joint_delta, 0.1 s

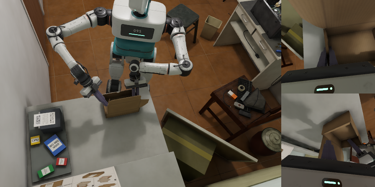R joints 87 54 -87 95 -73 51 -29, 570 -137 961, 32 61 -72, -89 45 -1, 0. L joints 85 16 -96 107 -123 95 -68, 477 47 862, 45 16 -88, 33 -94 0, 9. Torso joints 326. Base. Camera 1146 -33 2144, -49 7 -87, -7 99 12

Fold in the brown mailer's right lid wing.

R483535519479536524433501 L499502500500501495494491 B500500500
